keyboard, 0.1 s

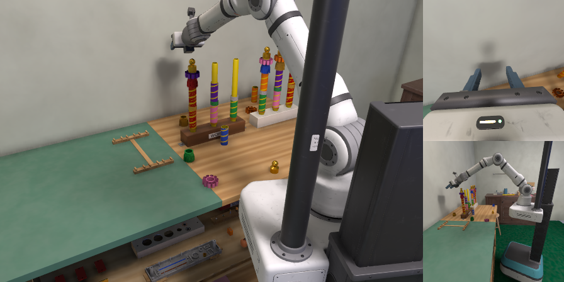R -111 428 1459, -33 50 80, 94 7 34, 57. Base. Camera 1547, 1 50 86, 100 -1 0

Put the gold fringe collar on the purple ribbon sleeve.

> a9 f25 s2 k1 e5 l1
